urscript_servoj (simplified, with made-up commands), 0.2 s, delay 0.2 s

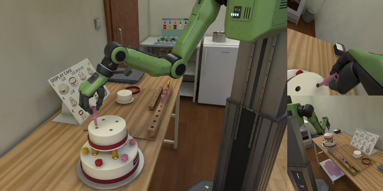R joints 26 6 90 -79 -8, 619 -216 288, 1 -17 -98, 100 7 0, 11, tips 15 32 124, 23 59 125, 6 57 125, -10 43 56. Torso joints 928. Base. Camera 836 466 676, -49 -76 -44, -83 55 -3
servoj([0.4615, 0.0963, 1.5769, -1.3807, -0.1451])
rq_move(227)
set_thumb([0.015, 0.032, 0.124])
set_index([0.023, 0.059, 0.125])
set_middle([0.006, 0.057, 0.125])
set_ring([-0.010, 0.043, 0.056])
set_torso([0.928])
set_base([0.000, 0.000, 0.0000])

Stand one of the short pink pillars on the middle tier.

servoj([0.4348, 0.1015, 1.5744, -1.3362, -0.0852])
rq_move(255)
set_thumb([0.017, 0.047, 0.119])
set_index([0.022, 0.050, 0.122])
set_middle([0.005, 0.051, 0.122])
set_base([0.000, 0.000, 0.0003])
